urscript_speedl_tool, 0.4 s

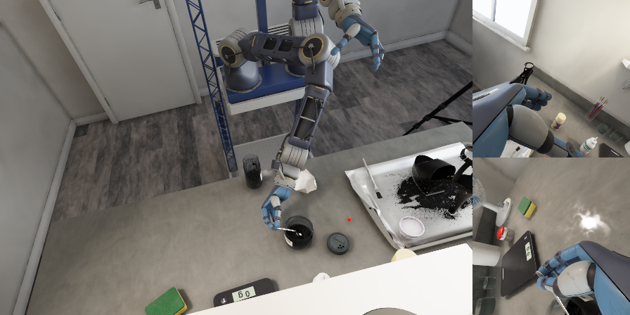R -1 757 427, 7 3 -100, -76 65 -3, 0, tips 12 35 104, 20 46 105, 5 45 105, -8 36 47. L 228 405 661, -47 38 -80, -88 -13 45, 81, tips 13 10 103, 18 -89 104, 3 -89 105, -11 -90 102. Camera 853, -11 73 67, 99 15 0

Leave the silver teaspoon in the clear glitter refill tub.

speedl(in_tool([0.011, -0.005, -0.002, 0.01, 0.02, -0.04]), a=5) # right
rq_move(255) # right
set_thumb([0.000, 0.000, 0.000]) # right
set_index([0.000, 0.000, 0.000]) # right
set_middle([0.000, 0.000, 0.000]) # right
set_ring([0.000, 0.000, 0.000]) # right
speedl(in_tool([0.000, 0.000, 0.000, 0.00, 0.00, 0.00]), a=5) # left
rq_move(0) # left
set_thumb([0.000, 0.000, 0.000]) # left
set_index([0.000, 0.000, 0.000]) # left
set_middle([0.000, 0.000, 0.000]) # left
set_ring([0.000, 0.000, 0.000]) # left
